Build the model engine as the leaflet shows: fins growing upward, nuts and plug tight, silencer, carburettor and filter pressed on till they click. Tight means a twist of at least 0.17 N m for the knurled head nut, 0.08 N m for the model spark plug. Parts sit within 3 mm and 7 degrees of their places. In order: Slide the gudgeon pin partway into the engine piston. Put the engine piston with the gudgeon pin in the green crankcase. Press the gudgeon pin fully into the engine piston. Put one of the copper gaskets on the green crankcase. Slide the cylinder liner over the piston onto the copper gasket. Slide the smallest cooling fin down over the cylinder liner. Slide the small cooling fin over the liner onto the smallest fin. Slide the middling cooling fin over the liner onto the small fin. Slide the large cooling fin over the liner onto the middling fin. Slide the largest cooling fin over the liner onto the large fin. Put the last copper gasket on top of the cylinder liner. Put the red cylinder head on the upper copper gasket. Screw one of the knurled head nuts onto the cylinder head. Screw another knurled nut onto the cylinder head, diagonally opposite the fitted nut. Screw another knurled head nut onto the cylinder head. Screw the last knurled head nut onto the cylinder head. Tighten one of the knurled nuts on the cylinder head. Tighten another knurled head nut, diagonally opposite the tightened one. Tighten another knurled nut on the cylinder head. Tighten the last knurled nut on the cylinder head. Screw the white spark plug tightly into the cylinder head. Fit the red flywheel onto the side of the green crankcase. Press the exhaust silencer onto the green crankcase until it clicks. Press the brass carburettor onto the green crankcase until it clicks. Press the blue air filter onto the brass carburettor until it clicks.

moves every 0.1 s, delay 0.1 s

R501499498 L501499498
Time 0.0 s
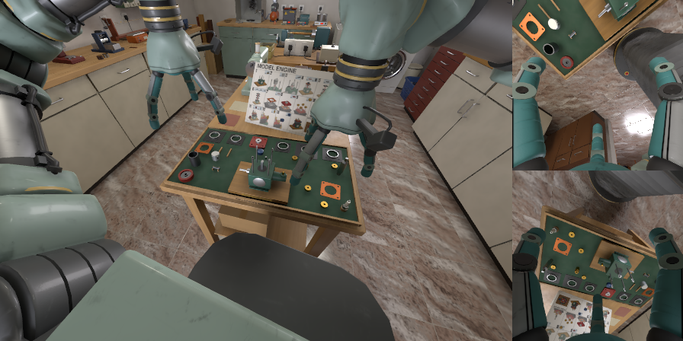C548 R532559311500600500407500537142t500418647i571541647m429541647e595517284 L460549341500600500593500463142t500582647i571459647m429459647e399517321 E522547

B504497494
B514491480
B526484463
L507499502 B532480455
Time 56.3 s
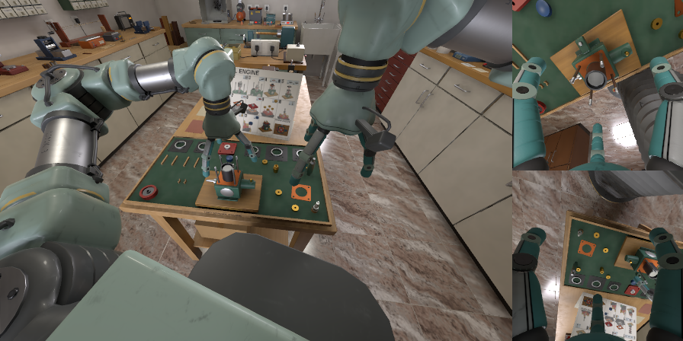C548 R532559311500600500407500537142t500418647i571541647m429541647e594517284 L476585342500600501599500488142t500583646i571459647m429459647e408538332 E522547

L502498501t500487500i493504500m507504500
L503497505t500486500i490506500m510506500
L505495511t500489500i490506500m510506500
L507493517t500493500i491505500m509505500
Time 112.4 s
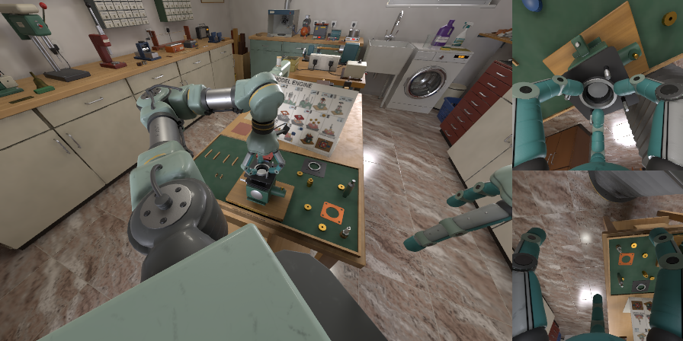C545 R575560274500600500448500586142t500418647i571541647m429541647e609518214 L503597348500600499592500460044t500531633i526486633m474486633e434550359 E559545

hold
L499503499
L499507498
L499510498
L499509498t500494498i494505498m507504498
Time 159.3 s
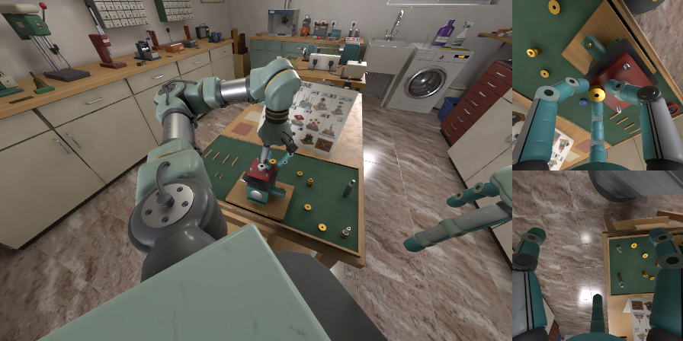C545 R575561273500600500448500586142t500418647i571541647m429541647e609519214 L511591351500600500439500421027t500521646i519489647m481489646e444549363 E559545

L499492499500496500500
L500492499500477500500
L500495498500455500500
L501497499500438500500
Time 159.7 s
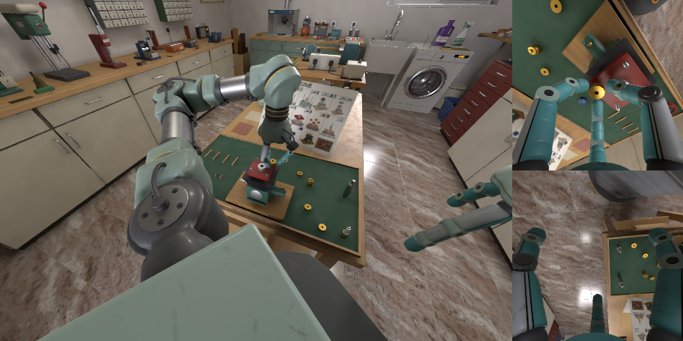C545 R575560273500600500448500586142t500418647i571541647m429541647e609518214 L511589351500600500449500414028t500522646i519489647m481489646e444547363 E559545

L500499499500432500500
L500499499500431500500
L500499499500430500500
L500498499500430500500
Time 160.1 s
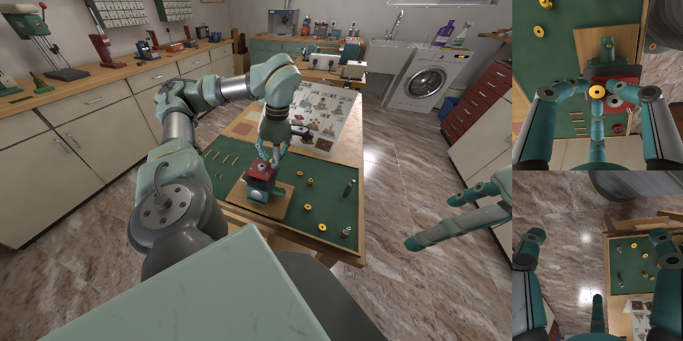C545 R575560273500600500448500586142t500418647i571541647m429541647e609518214 L511589351500600499514499401028t500522646i519489647m481489646e445548363 E559545

L500498499500430500500
L500498499500430500500
L500499498500430500500
L500499499500430500500
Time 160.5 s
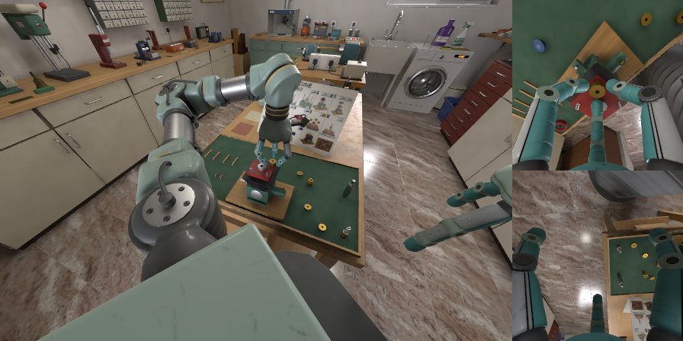C545 R575560273500600500448500586142t500418647i571541647m429541647e609518214 L511589351500600500581499442028t500522646i519489647m481489646e445549363 E559545

L500499499500430500500
L499498499500430500500
L499498499500429500500e502501500
L499498498500430500500
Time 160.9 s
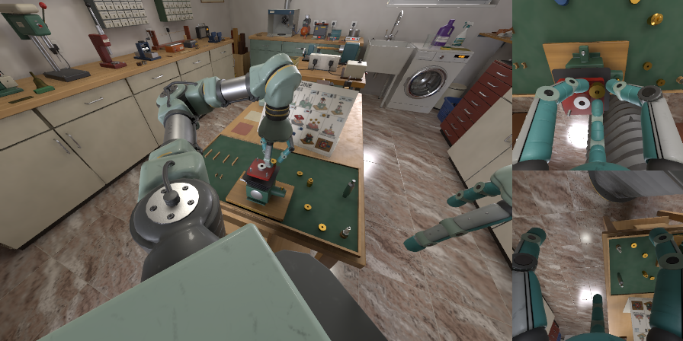C545 R575560273500600500448500586142t500418647i571541647m429541647e609518214 L511589352501600500596499529028t500522646i519489647m481489646e445550363 E559545

L499499499500430501500
L499499499500430500500
L500499499500430500500
L500499499500430500500
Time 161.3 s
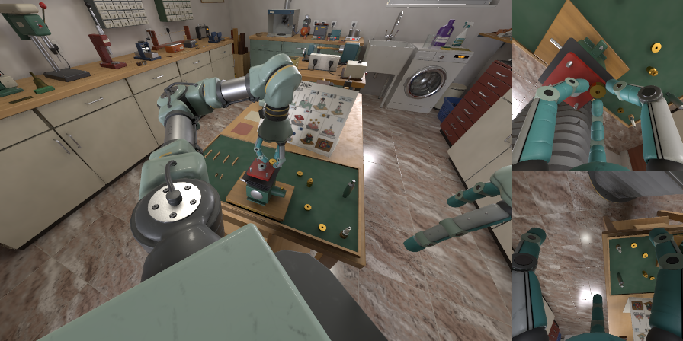C545 R575560273500600500448500586142t500418647i571541647m429541647e609519214 L511589352500600500554500584028t500522646i519489647m481488646e445551363 E559545

L499498498499430500500
L499498498499429500500
L499498498500429500500e501502501
L499499498500430500500
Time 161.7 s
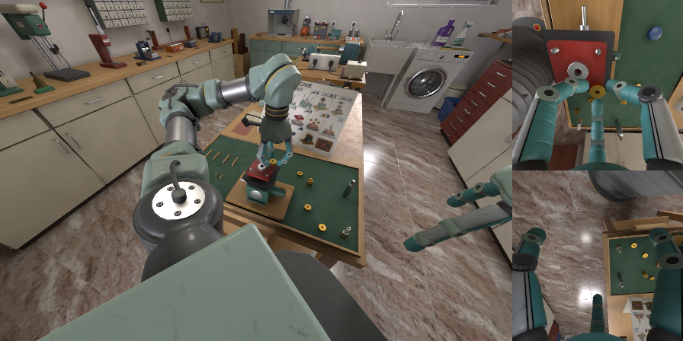C545 R575560273500600500448500586142t500418647i571541647m429541647e609519214 L511589352500600500476500597028t500522646i519489647m481488646e445552363 E559545

L500499498500430500500
L500499498500430500500
L500499498500430500500
L499498498500430500500
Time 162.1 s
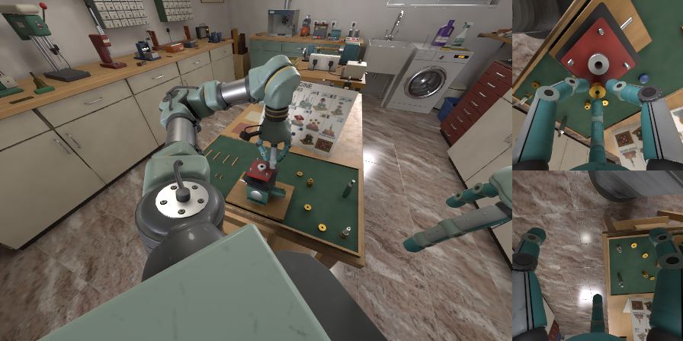C545 R575561273500600500448500586142t500418647i571541647m429541647e609519214 L511589352501600500413500549028t500522646i519489647m481488646e446553363 E559545

L499498499500434500500
L499498498499452500500
hold
L500499498500491500500
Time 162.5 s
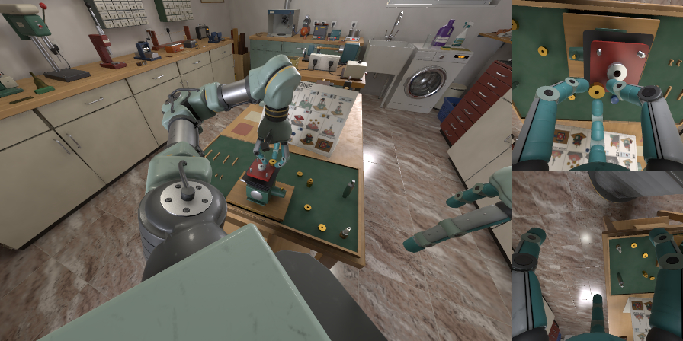C545 R575561273500600500448500586142t500418647i571541647m429541647e609519214 L511589351500600500404500473028t500522646i519489647m481488646e446555363 E559545

hold
hold
hold
L499501499
L499503499t500496500i496502500m503502500
